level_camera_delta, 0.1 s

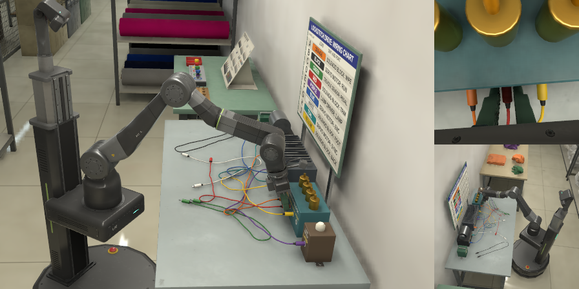R 276 868 1353, 29 96 2, 8 0 -100, 17. Base. Camera 921, 2 43 90, 100 -5 0

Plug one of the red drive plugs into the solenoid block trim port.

R500500501500500500504 B500500500
